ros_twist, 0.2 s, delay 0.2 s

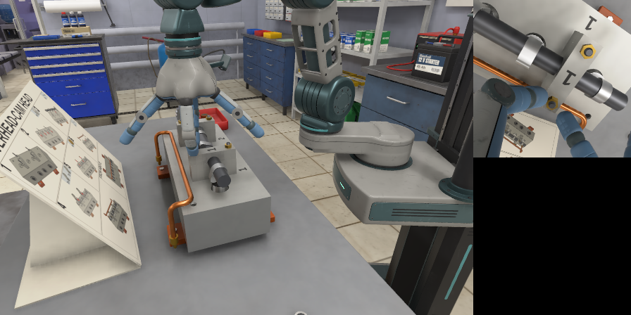R 512 239 179, 0 0 -100, -14 99 0, 20, tips 0 -20 158, 124 0 138, 0 20 158, -124 0 138. Base. Camera 386 738 413, 8 -88 -47, -100 -8 -3

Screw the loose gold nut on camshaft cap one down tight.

twist: {linear: {x: -0.002, y: 0.000, z: -0.010}, angular: {x: 0.00, y: 0.00, z: 0.00}}
gripper: {position: 0.020}
thumb: {thumb_x: 0.000, thumb_y: 0.000, thumb_z: 0.000}
index: {index_x: 0.000, index_y: 0.000, index_z: 0.000}
middle: {middle_x: 0.000, middle_y: 0.000, middle_z: 0.000}
ring: {ring_x: 0.000, ring_y: 0.000, ring_z: 0.000}
cmd_vel: {linear: {x: 0.000, y: 0.000}, angular: {z: 0.00}}
